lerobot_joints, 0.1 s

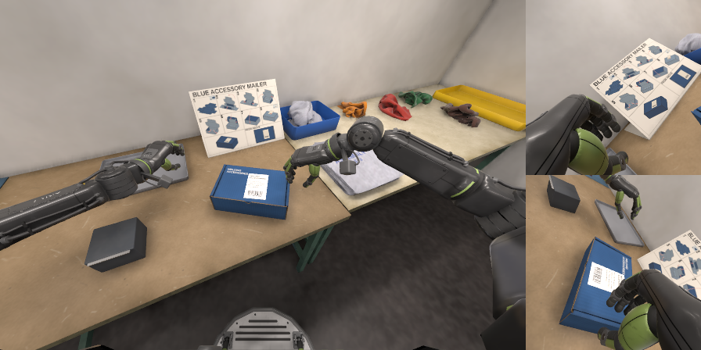R joints 71 48 -68 105 92 -62 -15, 472 -107 173, 0 7 -100, 38 92 7, 30, tips 15 24 125, 21 69 126, 4 69 125, -12 70 122, -27 71 109. L joints 62 71 -78 110 3 -29 81, 580 296 166, 58 -10 -81, -79 14 -59, 28, tips 15 -25 124, 21 -68 125, 3 -68 125, -12 -69 121, -27 -71 109. Torso joints 414. Base. Head 0 46. Camera 103 1 584, 69 0 -72, 0 -100 0
{"right_j1.pos": 71.4, "right_j2.pos": 48.4, "right_j3.pos": -67.6, "right_j4.pos": 105.3, "right_j5.pos": 91.7, "right_j6.pos": -61.5, "right_j7.pos": -15.3, "right_grip.pos": 31, "right_thumb_x.pos": 15.3, "right_thumb_y.pos": 24.1, "right_thumb_z.pos": 124.7, "right_index_x.pos": 21.0, "right_index_y.pos": 69.2, "right_index_z.pos": 125.7, "right_middle_x.pos": 4.1, "right_middle_y.pos": 69.1, "right_middle_z.pos": 125.1, "right_ring_x.pos": -12.3, "right_ring_y.pos": 70.0, "right_ring_z.pos": 121.6, "right_little_x.pos": -27.1, "right_little_y.pos": 71.3, "right_little_z.pos": 109.0, "left_j1.pos": 62.4, "left_j2.pos": 70.9, "left_j3.pos": -78.1, "left_j4.pos": 110.2, "left_j5.pos": 2.7, "left_j6.pos": -29.5, "left_j7.pos": 80.8, "left_grip.pos": 29, "left_thumb_x.pos": 15.1, "left_thumb_y.pos": -25.3, "left_thumb_z.pos": 123.8, "left_index_x.pos": 21.4, "left_index_y.pos": -68.3, "left_index_z.pos": 125.0, "left_middle_x.pos": 3.5, "left_middle_y.pos": -68.4, "left_middle_z.pos": 125.4, "left_ring_x.pos": -12.5, "left_ring_y.pos": -68.9, "left_ring_z.pos": 121.3, "left_little_x.pos": -27.3, "left_little_y.pos": -70.9, "left_little_z.pos": 109.3, "t1.pos": 414.5, "forward.pos": 0.0, "left.pos": 0.0, "turn_left.pos": 0.0, "pan.pos": 0.1, "tilt.pos": 46.1}

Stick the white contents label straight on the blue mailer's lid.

{"right_j1.pos": 71.0, "right_j2.pos": 56.3, "right_j3.pos": -64.9, "right_j4.pos": 107.6, "right_j5.pos": 95.2, "right_j6.pos": -61.6, "right_j7.pos": -15.3, "right_grip.pos": 32, "right_thumb_x.pos": 15.4, "right_thumb_y.pos": 24.0, "right_thumb_z.pos": 124.8, "right_index_x.pos": 20.9, "right_index_y.pos": 69.2, "right_index_z.pos": 125.7, "right_middle_x.pos": 4.1, "right_middle_y.pos": 69.2, "right_middle_z.pos": 125.0, "right_ring_x.pos": -12.3, "right_ring_y.pos": 70.0, "right_ring_z.pos": 121.5, "right_little_x.pos": -28.0, "right_little_y.pos": 70.6, "right_little_z.pos": 108.9, "left_j1.pos": 62.4, "left_j2.pos": 70.9, "left_j3.pos": -78.1, "left_j4.pos": 110.2, "left_j5.pos": 2.7, "left_j6.pos": -29.5, "left_j7.pos": 80.8, "left_grip.pos": 29, "left_thumb_x.pos": 15.2, "left_thumb_y.pos": -25.2, "left_thumb_z.pos": 123.9, "left_index_x.pos": 21.3, "left_index_y.pos": -67.5, "left_index_z.pos": 124.8, "left_middle_x.pos": 3.5, "left_middle_y.pos": -68.5, "left_middle_z.pos": 125.4, "left_ring_x.pos": -12.5, "left_ring_y.pos": -68.3, "left_ring_z.pos": 121.5, "left_little_x.pos": -27.5, "left_little_y.pos": -70.4, "left_little_z.pos": 109.4, "t1.pos": 414.4, "forward.pos": 0.0, "left.pos": -0.1, "turn_left.pos": 0.0, "pan.pos": 0.1, "tilt.pos": 46.1}
